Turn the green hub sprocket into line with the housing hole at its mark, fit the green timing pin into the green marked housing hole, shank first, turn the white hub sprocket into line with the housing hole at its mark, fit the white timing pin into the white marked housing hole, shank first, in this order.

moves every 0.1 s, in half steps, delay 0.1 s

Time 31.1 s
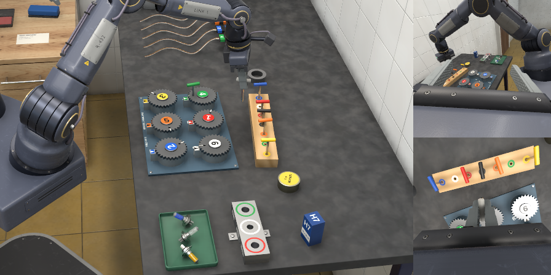C539 R535780644516599498486501401009e457696622 L418728683562507422424528442110e332681685

R430500415499498502500
R429500417
R432500420e457456452
R435504419
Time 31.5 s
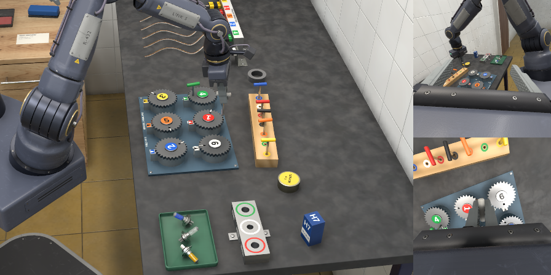C539 R520780627516599498487500401009e447683611 L418728683562507422424528442110e332681686

R446522434
R458542450
R477548472
R492538488
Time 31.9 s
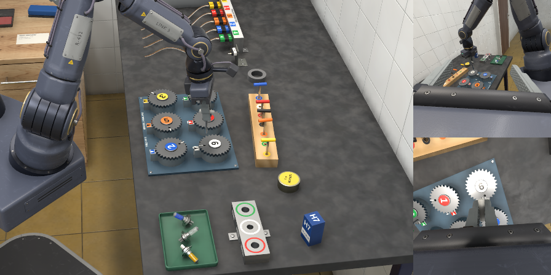C539 R510786615515599498487500401009e442678603 L418728683562507422424528442110e332681686

R498522496
hold
hold
hold
hold
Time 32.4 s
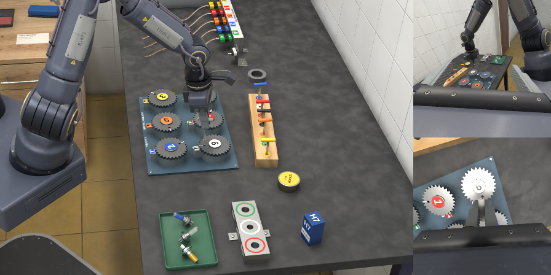C539 R510790614515599498487500401009e444679605 L418728683562507422424528442110e332681685

hold
R499498502
hold
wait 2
R500506497
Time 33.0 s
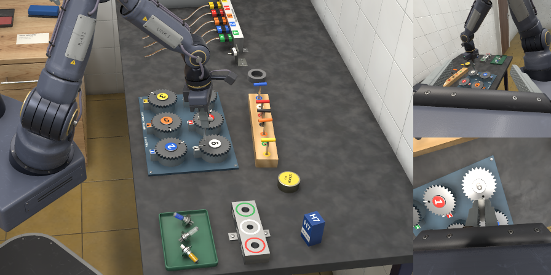C539 R510790615515599498487500401009e444679605 L418728683562507422424528442110e332681685

R500514497
R501516496
R500514497
hold
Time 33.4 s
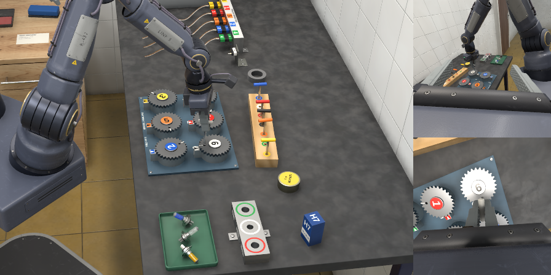C539 R510793614515599498487500401009e445680606 L418728683562507422424528442110e332681685

hold
hold
R497502497
R498506496
R500508497
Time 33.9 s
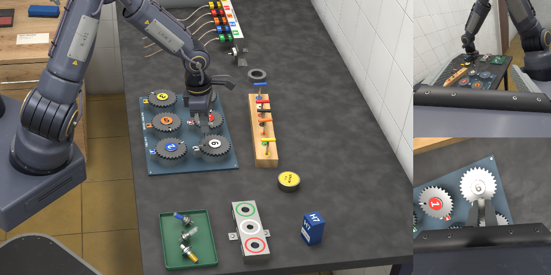C539 R510794614515599498487500401009e446680606 L418728683562507422424528442110e332681685

R498510499
R498514499
R498518499
R498522499
